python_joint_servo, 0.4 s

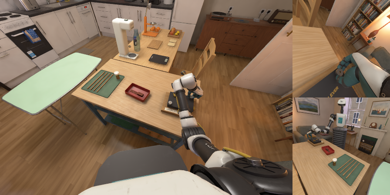R joints 27 13 83 -25 -101 77, 488 -427 840, 1 0 -100, 3 -100 0, 18, tips 14 29 124, 24 63 125, 7 63 125, -10 42 56, -22 42 51. Torso joints 331. Base. Head -9 50. Camera 90 -15 1424, 60 -9 -80, -15 -99 0
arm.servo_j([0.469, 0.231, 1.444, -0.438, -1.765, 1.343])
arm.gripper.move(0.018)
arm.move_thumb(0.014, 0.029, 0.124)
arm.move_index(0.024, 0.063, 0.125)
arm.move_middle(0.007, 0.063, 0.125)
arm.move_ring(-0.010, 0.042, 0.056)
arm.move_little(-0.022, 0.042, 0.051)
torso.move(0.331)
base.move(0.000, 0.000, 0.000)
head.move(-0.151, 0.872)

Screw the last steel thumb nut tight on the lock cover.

arm.servo_j([0.647, 0.197, 1.164, -0.484, -1.963, 1.760])
arm.gripper.move(0.021)
arm.move_thumb(0.014, 0.027, 0.124)
arm.move_index(0.024, 0.065, 0.125)
arm.move_middle(0.007, 0.065, 0.125)
arm.move_ring(-0.010, 0.042, 0.057)
arm.move_little(-0.021, 0.042, 0.051)
